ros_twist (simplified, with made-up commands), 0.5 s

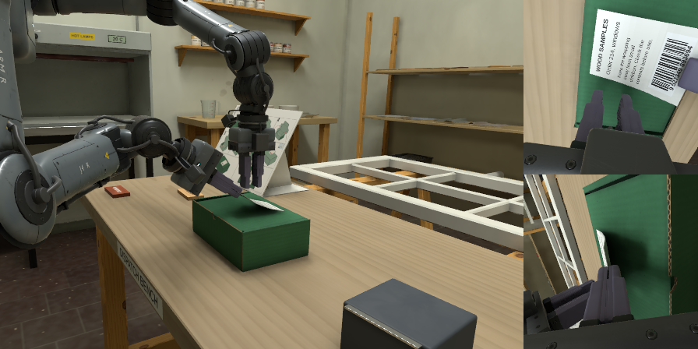R 428 -108 130, 82 7 -57, -57 -4 -82, 0. L 497 -48 128, -1 0 -100, -100 -8 1, 20. Camera 124 -830 339, 44 87 -22, 89 -45 2

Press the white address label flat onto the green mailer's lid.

right_twist: {linear: {x: -0.017, y: -0.001, z: -0.057}, angular: {x: 0.00, y: 0.00, z: 0.00}}
right_gripper: {position: 0.000}
left_twist: {linear: {x: -0.008, y: -0.104, z: -0.060}, angular: {x: 0.00, y: 0.00, z: 0.00}}
left_gripper: {position: 0.020}
